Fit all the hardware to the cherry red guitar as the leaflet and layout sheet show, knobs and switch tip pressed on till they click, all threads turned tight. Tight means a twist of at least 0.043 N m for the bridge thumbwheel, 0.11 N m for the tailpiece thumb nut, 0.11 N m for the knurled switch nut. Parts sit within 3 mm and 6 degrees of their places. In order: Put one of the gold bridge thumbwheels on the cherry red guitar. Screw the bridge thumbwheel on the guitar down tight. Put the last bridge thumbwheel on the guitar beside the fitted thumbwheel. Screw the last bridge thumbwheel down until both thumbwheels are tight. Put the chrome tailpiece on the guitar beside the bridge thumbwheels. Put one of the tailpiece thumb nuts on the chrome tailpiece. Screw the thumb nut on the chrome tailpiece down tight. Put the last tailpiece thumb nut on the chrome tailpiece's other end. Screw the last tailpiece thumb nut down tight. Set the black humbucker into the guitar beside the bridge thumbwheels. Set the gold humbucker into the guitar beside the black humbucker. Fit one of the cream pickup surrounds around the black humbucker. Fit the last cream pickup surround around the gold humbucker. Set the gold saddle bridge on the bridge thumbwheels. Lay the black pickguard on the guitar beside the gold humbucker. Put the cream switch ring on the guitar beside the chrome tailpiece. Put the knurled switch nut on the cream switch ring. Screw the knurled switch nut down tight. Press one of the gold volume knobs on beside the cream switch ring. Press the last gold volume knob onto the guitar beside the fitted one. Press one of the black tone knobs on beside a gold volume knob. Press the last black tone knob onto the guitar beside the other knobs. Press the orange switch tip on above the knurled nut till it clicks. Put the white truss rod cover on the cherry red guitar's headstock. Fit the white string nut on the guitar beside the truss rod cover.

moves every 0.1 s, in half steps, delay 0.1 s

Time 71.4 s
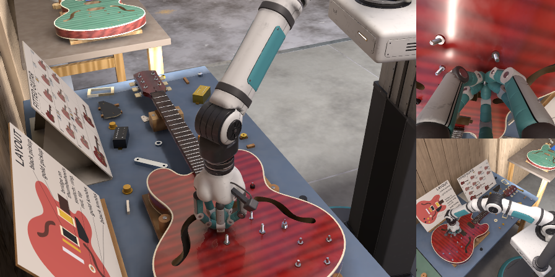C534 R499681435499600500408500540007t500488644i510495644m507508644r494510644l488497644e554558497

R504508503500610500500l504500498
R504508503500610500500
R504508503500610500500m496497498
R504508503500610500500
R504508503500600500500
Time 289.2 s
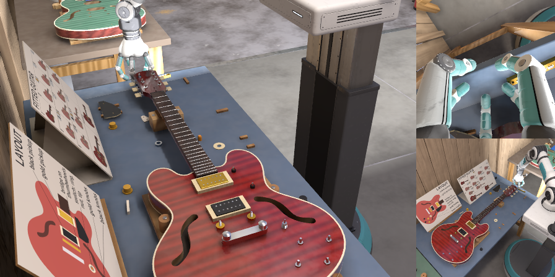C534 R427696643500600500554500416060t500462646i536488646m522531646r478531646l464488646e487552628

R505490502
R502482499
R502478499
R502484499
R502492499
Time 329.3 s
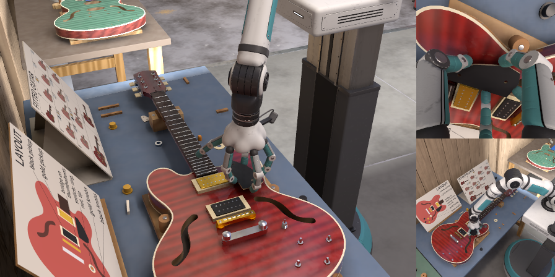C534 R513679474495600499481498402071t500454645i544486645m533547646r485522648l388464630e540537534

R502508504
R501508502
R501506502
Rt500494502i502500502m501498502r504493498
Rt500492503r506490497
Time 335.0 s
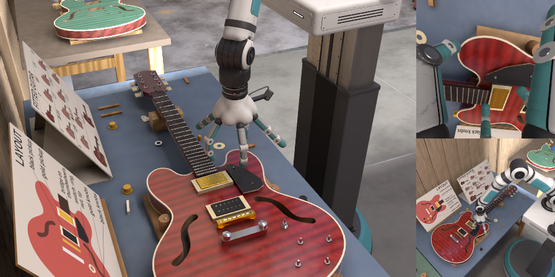C534 R509671492500600500458500409116t500430647i611464631m538552647r463552647l387464629e536525544

R492496551500528500500t500508500m493491500r507490500
R492498551500528500500t500508500m493491500r507490500
R491498549501530502500t500509500m493491500r507490500
R491500549501530502500t500508499m493490496r507490495
R491500549500528500500t500509499m493490492r507490491
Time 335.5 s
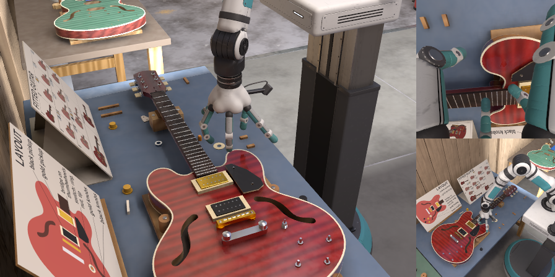C534 R506671505500600500435500424086t500442647i611464631m528539647r472538647l387464629e534521549

R490500552500528500500t500509499m493490489r507491488
R492502551500530500500t500510500m494492489r506492490
R492504551500528500500t500511496m497496494r503496494
R493506548500524500500t500511492m498496496r502497497
R493510548500518500500t500511490m498498499
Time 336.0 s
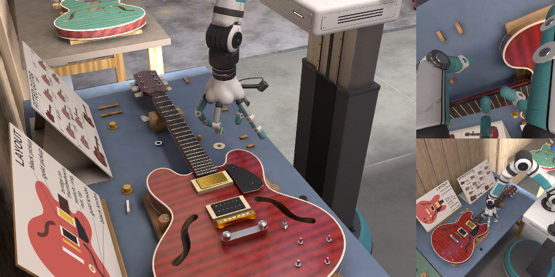C534 R504672518500600500417500444056t500457644i611464631m519526634r481526633l387464629e531518554

R491514549500512500500t500510490
R491520549t500505495
R492542551t500503497
R491570554t500502499
R494576541t500500501m499498499r501498499
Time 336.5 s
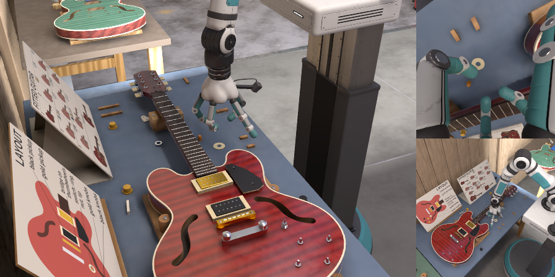C534 R501680530500600500413500450046t500468634i611464631m517525633r482525633l387464629e525520557

R497560520t500498501m500500499r500499500
R500534504t500499500
R504512503t500504497i500500499m498497499r502498499l501500501
Rt500508495i497501502m497495497r504495497l504501504
Rt500508495i494502505m496494496r505494496l508502506
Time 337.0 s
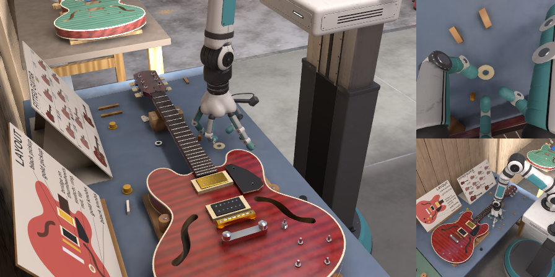C534 R500692534500600500413500450042t500470633i610465632m516523632r483523632l388464630e518530553

Rt500499501i502499498m502502501r499502501l499500499
R498504501500502500500i504498496
R498512501i506498495
R501520502t500498501
R501526502
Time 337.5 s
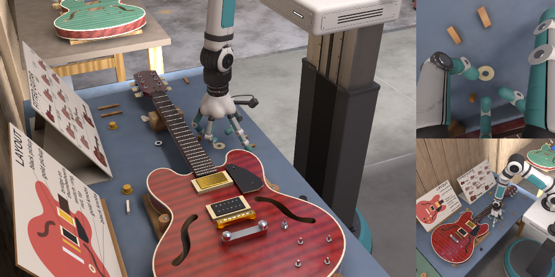C534 R500694534500600500413500451042t500471633i607465635m517524632r483524632l388464630e517531552

R501528502i504499496
R501526502i504499496
R501522502
R502518504
R502510504
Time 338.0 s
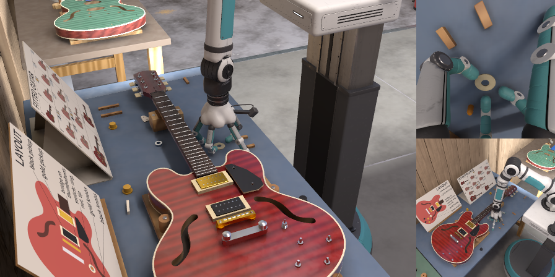C534 R500701533500600500413500451043t500470633i609465632m517524632r483524632l387464629e515538550

hold
R501502502r499500501
Ri504498496
Rt500501501i503499497
Rt500504501m498497501r502497501
Rt500505501r502496501
Rt500505500m497497500
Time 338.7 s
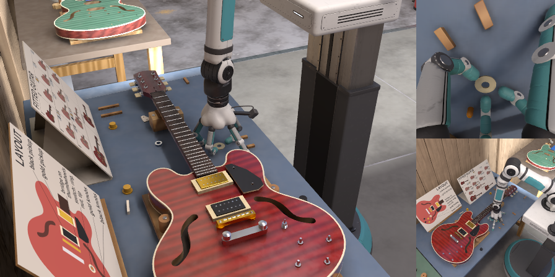C534 R500701534500600500413500451040t500473632i610464632m517523632r483523632l387464629e514539549

Rt500504500m497496500r503496500
Rt500504500i503499497m497496500r503496500
hold
Rt500503501m497497501r503497501
Rt500499500m500500501r501500500
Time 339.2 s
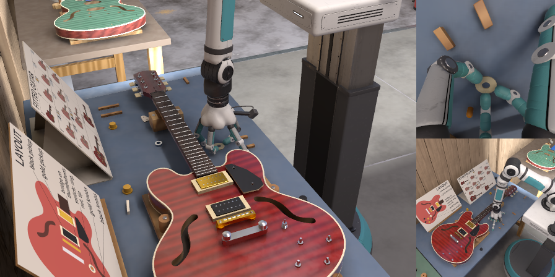C534 R500701533500600500413500451029t500478632i610464632m513518632r487518632l387464629e514539549

Rt500501499i501499499m499498499r501499499l503500502
Rt500502498i497501502m498498498r502498498l506502505
Rt500503498i495501504
Ri494502505l506502505
Ri494502505l506502505
Rm498497499l506502505
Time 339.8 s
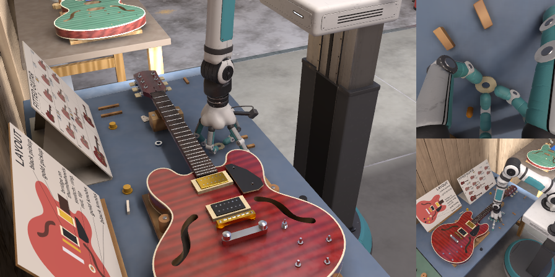C534 R500701533500600500413500451028t500478632i608465633m513518632r487518632l392465633e514539549

hold
R501494502
R502482504i494502505l506502505
R502466504i494502504m498497498l506502505
R502452504l506502504
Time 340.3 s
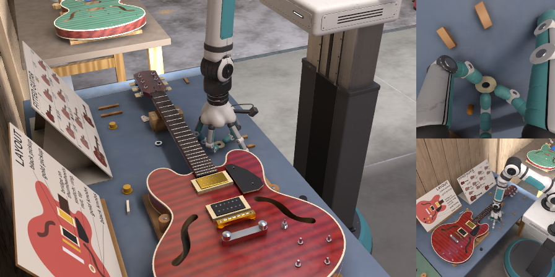C534 R500699534500600500413500451028t500478632i603467637m513518633r487518632l397467637e515538550

R501436502i499500501l502500502
R501424502i497501502r502497499
R501424502i496501502l501500500
R501432502i498500501
R501446502i498500501
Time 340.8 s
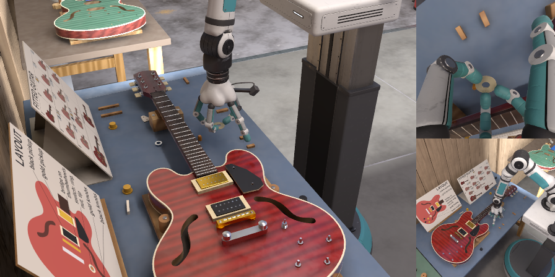C534 R500682534500600500413500451028t500478632i597468641m513518633r487518633l401468640e521523557

R501458502t500503499i497501501l503501502
R501474502i497501502r502497498l504501502
hold
Ri498501501
hold
Ri499500500l501501500
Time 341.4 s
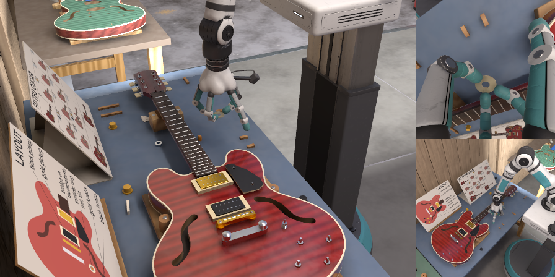C534 R500674533500600500413500451028t500478633i594469643m513518633r487517633l406469643e525517561

B503501500
B510504500
B519509499
B528513499
B536516499
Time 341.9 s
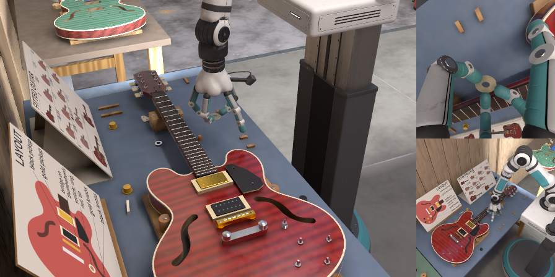C534 R496674530500600500413500451028t500478633i594469643m513518633r487517633l407470643e522517558

B542518499
B546520499
B548522499
B548522499
B547521499
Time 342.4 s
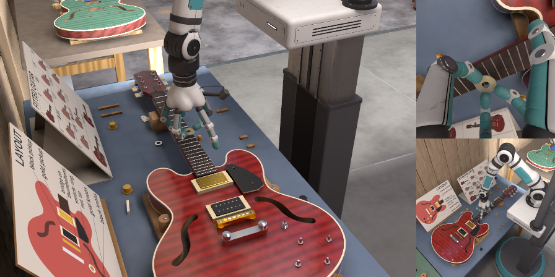C534 R477674511500600500413500451028t500478633i594469643m513518633r487517633l407470643e505517541

B544520499
B540518499
B533515499
B525511500
B516507500
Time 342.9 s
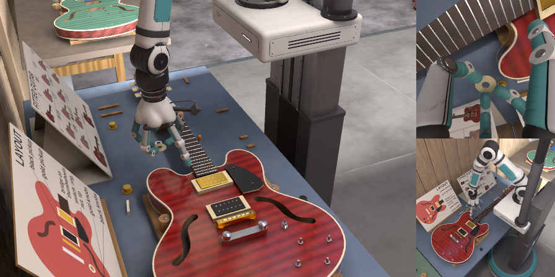C534 R461674495500600500412500452028t500478633i594469643m513518633r487517633l407470643e488516523

B508503500
hold
hold
hold
hold
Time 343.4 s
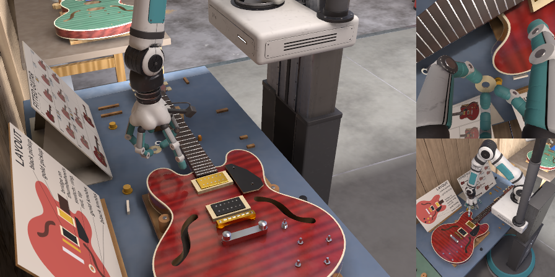C534 R459674493500600500413500452028t500478633i594469643m513518633r487517633l407470643e485516520

R504494498
R512488494
R526488485500496500500
R537490475500490500500
R549492464500478500500
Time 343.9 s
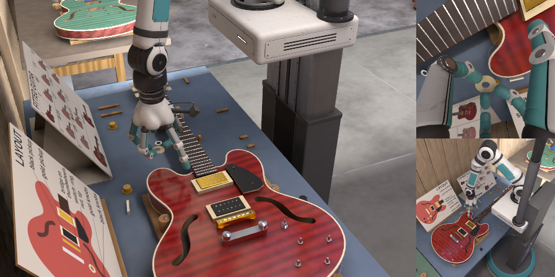C534 R462673490500600500414500450028t500478633i594469643m513518633r487517633l407470643e487515520

R558494455500466500500
R571494446500456500500
R580494437499450498500
R588496431499446498500
R593498426499446498500
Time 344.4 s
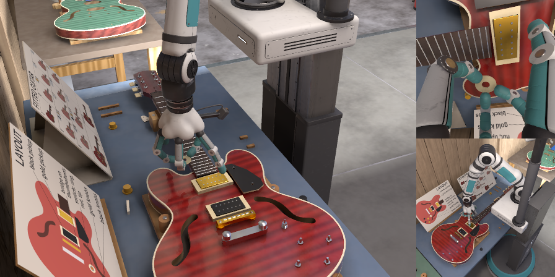C534 R480671476500600500437500422028t500478633i594469643m513518633r487517633l407470643e498515512

R597498426498446501500
R597498426497446499500
R597498426499446498500
R594500425499446498500
R593502426499446498500
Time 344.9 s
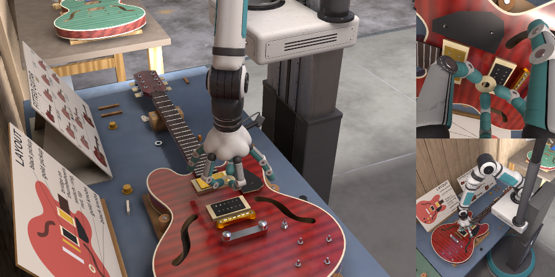C534 R506671456499600500483500401028t500478633i594469643m513518633r487517633l407470643e514517503

R588504431499446498500
R580506437500448500500
R570508444500452500500
R558512455499460498500
R544516467499470498500
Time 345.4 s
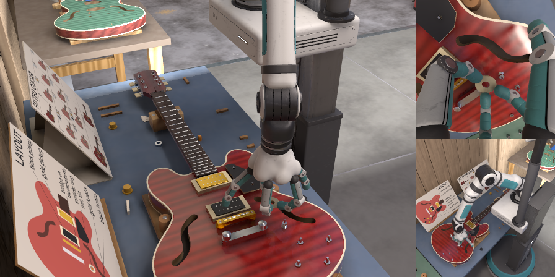C534 R528673439499600501530501405028t500478633i594469643m513518633r487517633l407470643e528525495

R526520480499482498500
R513522491
R504514498
R501504502
hold
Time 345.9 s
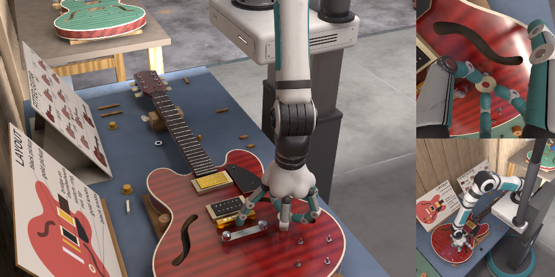C534 R534678434500600501540500409028t500478633i594469643m513518633r487517633l407470643e531530491

hold
hold
Ri502500499m499497498r501497497l496498498
Ri504499498
hold
Ri503499498l496499498
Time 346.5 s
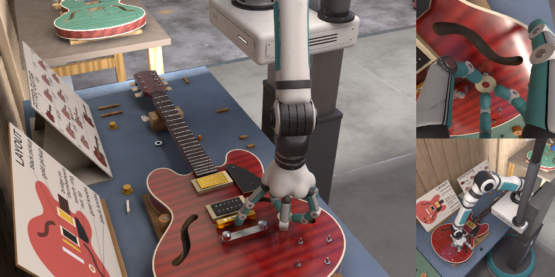C534 R534678434500600500540500408028t500478633i595469642m513517632r487517632l405469642e531530491

Rm499498499l496499498
Rt500504497i502500499r501498499l496499498
Ri503499498
hold
hold
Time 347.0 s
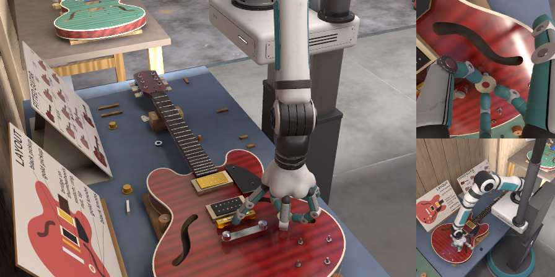C534 R533678434500600500540500408028t500478633i600468639m513518633r487517632l399467639e531530491

R500502500498498501500i509497493l493498494
R500508500i509497492
R498512501i509497492l493498493
R499512503i506498494l493498494
R501510502
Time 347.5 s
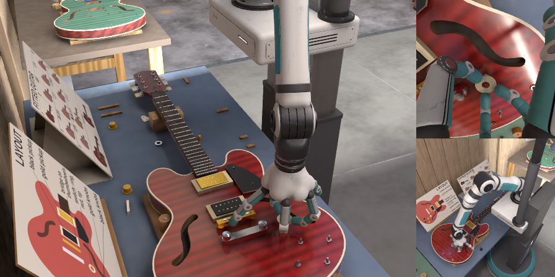C534 R533680434500600500541500409028t500478633i609465632m513518633r487517632l393465633e531532491

R501510502
R499512503
R499512503
R501512502
R501510502
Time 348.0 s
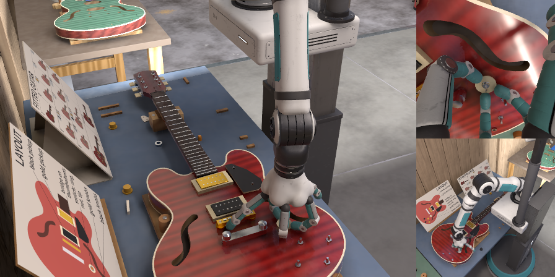C534 R533684434500600500541500409028t500478633i610464630m513518633r487517632l388464630e531534489

hold
hold
hold
Rt500502498i501500499m500499499r501499499
R499496503t500500501i500501500m500499500r500499500
Rt500499500i501500500m500501500r499500500
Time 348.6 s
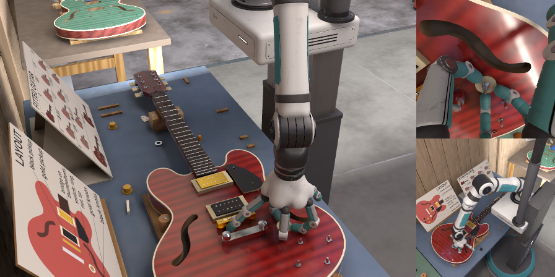C534 R533685434500600500541500409028t500478632i610464630m513518633r487518632l388464630e531535488

R501492502i500499500m501501500r499501500
R501482502t500498500i500499500m501502500r499502500
R501468502t500496500i501500500m503504500r498504500
R499452503t500495500i502500499m503504500r498504500
R499442503r498504500l499499500
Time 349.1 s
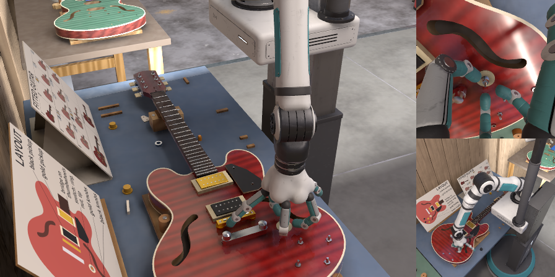C534 R533680434500600500541500409034t500475633i611464630m515520633r485520632l388464630e531533490

R501446502m501502500
R501460502
R501478502
hold
hold
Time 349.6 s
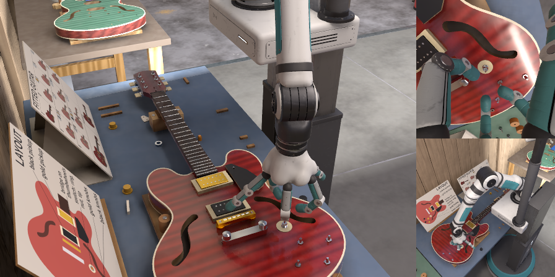C534 R533670434500600500541500409040t500472633i612464629m517523633r484523632l387463629e531525495

hold
R499498503t500497502i499500501m501502502r498502503l501501501
Rt500485511i493502506m509512511r491512511l507503506
Rt500463516i484505512m522531516r478531516l517506512
Rt500449512i477507515m532543512r469543512l523507515
Rt500457504i479507512m529539504r472539504l521507512
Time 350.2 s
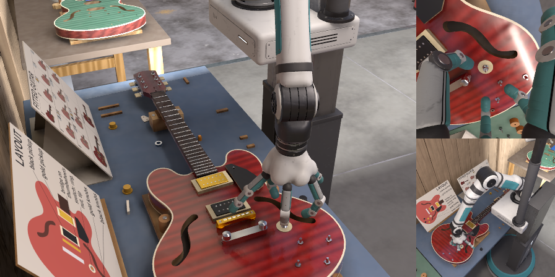C534 R533670434500600500541500409085t500449647i603467637m529541646r471541646l397467637e531525495

Rt500471498l513504507
hold
hold
hold
R491492513t500507500i496501501m498498500r502498500l504501500
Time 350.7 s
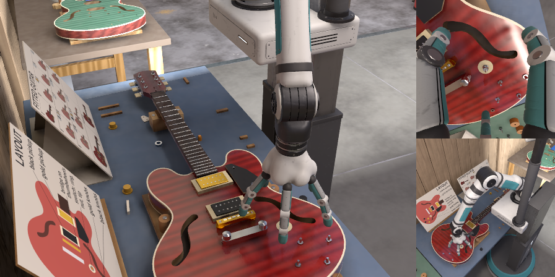C534 R533670434500600500541500409158t500410647i586472646m553572647r448572647l414472647e531525495

R476486528t500511500i492502501m496495500r504495500l507502500
R455484549t500512500i490503501m494492500r505492500l510503500
R439488569t500509499i489504499m494492499r506491499l510503499
R426492584500498500500t500506499i490503499m494492499r506491499l510503499
R419496592500496500500t500505500i491503500m494492500r506492500l510503500
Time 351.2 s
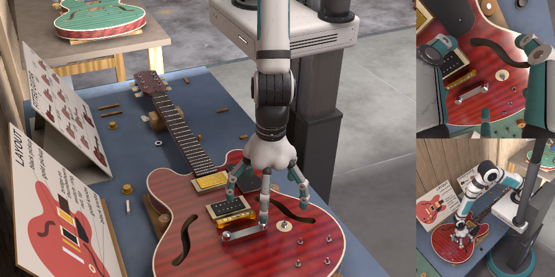C534 R523668446500600499541499409138t500424647i574476647m546563647r454563647l426476647e526519500

R416498596500496500500t500504500i491503500m494492500r506492500l510503500
R415498594501496502500t500505500i490503500m493491500r506491500l511504500
R417498593501494502500t500506500i489504500m494491500r507491500l511504500
R418498595t500507500i489504500m493491500r507491500l511504500
R418498595501496502500t500508500i489504500m493491500r506491500l510503500
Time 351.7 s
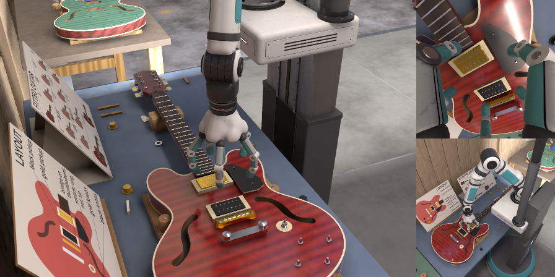C534 R500668470500600499545499411113t500432646i560481647m537551647r463550647l441481646e513512509

R416498596501496502500t500508500i495501500m497496500r503496500l505502500
R415498594501494502500t500508500i496501500m497496500r503496500l504501500
R417500593t500508500
R417502593501496502500t500502500i492503499m495493499r505493499l508502499
R415504594501494502500t500511499i479507496m487482496r512483496l520507496
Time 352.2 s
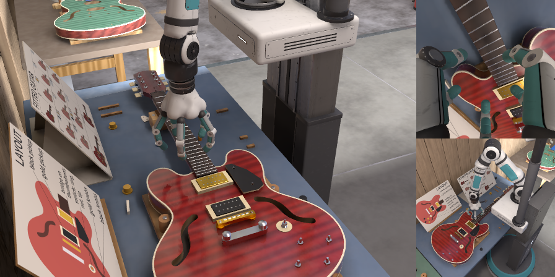C534 R477668494500600499549499413093t500444647i551483647m532544647r469543647l449483646e498509521

R416510596503494501500t500502500i500501500m500500499r500501500l500500501
R418516595503496501500t500502500i505498501m503504501l495498501
R418528591501496502500
R423540586501496502500
R439560569501496502500
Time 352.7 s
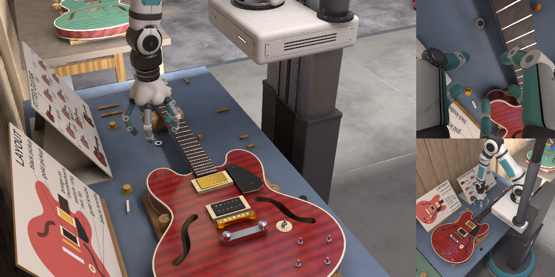C534 R455673518500600499553499415088t500447646i549484647m530542647r470542646l451484647e481511533

R457572548i501500500m501501500
R478568527l499500500
R492550511
R499526503
R503508501
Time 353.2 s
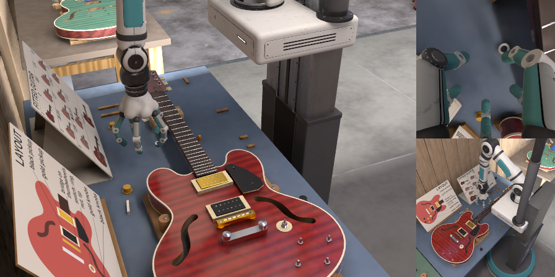C534 R446688527500600499554499416090t500447646i550484647m531543647r469543646l450483646e464525536

hold
hold
R502508504500498500500
R503518505
R503526505
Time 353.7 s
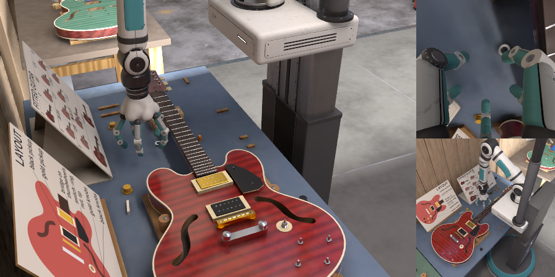C534 R447690527500600500555500416090t500447646i550484647m531543647r469543646l450483646e463527535

R502528504
R504524503
R501516502
R496508500
R488502499
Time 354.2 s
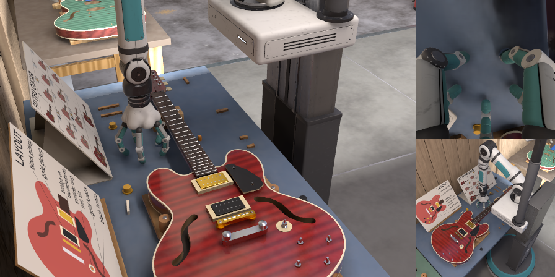C534 R447696527500600500555500416090t500447646i550484647m531543647r469543646l450483646e460532534

R481500498
R476498497
R473498496
R473500496
R478500496
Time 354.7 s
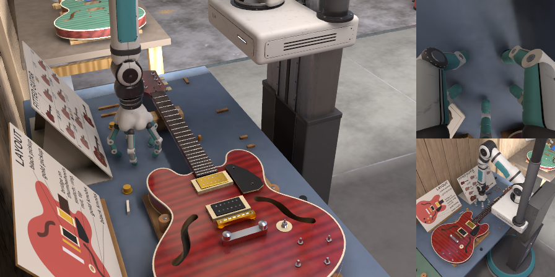C534 R441696526500600500555500416090t500447646i551484647m531543647r469543646l450483646e459534534

R486498498
R493496499
R498492501500500500500i499499500
R501482502
R502478504
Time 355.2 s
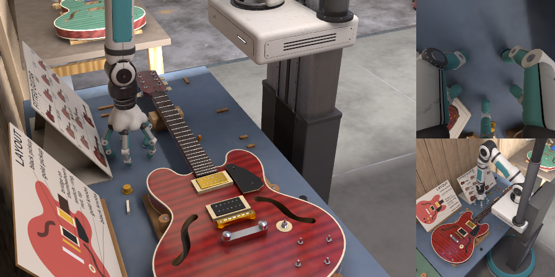C534 R438696525500600500555500416090t500447646i550483647m531543647r469543646l450483646e459534534

R502484504
Ri500501500
hold
hold
hold
R501484502t500502500i498500500m499498500r501498500l501501500
